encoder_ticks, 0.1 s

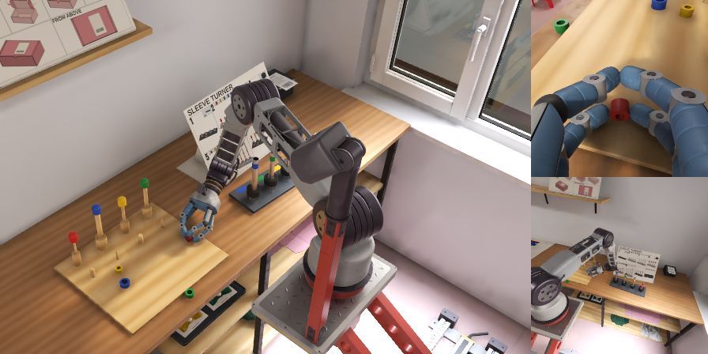R joints 19 75 85 50 78 -74, 740 35 39, -25 88 -41, 96 27 0, 0, tips 18 -6 147, 18 8 148, -18 17 147, -18 -17 147. Torso joints 474. Base. Camera -217 962 1425, 45 -61 -65, -77 -64 6
2259,2903,3019,2622,2930,1211,0,18,-6,147,18,8,148,-18,17,147,-18,-17,147,474,0,0,2048

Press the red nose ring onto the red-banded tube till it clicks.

2259,2903,3020,2622,2930,1210,0,18,0,144,18,-2,143,-18,6,143,-18,-5,143,474,0,0,2048
